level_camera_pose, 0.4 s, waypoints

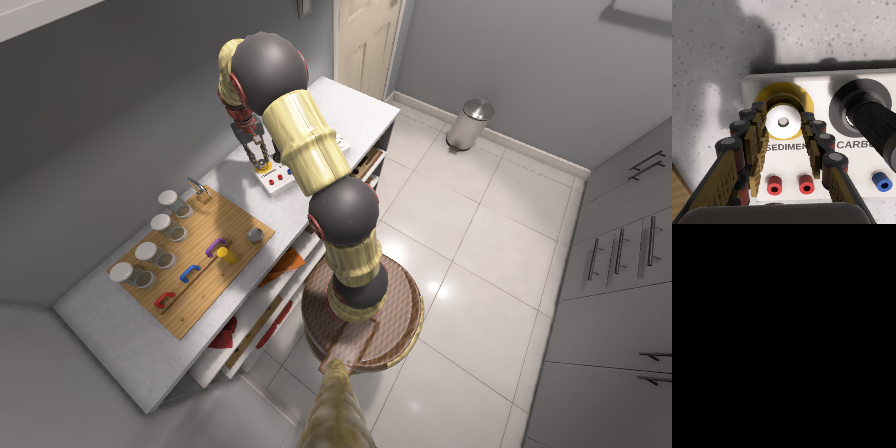R -296 713 643, 0 100 0, 79 0 61, 33. Base. Camera 795, 0 89 45, 100 0 0
R426678411500600500579500561033 B500500500

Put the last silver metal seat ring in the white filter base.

R426680411500600501579500561048 B500499500
